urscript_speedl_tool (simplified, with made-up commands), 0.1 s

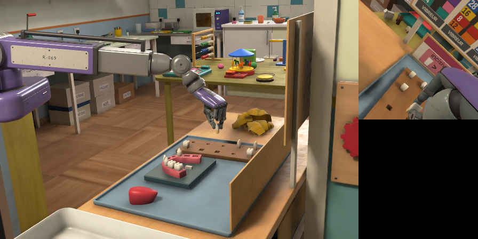R 104 438 1327, 0 100 0, 91 0 -42, 0, tips 15 41 121, 16 62 122, 6 34 79, -8 28 67, -16 30 58. Base. Camera 539, -1 30 95, 100 5 0

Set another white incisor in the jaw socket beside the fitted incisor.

speedl(in_tool([-0.196, -0.091, -0.013, 0.00, 0.00, -0.11]), a=5)
rq_move(255)
set_thumb([0.000, 0.000, 0.000])
set_index([0.000, 0.000, 0.000])
set_middle([-0.001, -0.001, -0.014])
set_ring([0.000, 0.000, 0.000])
set_little([0.000, 0.000, 0.000])
set_base([0.000, 0.000, 0.00])
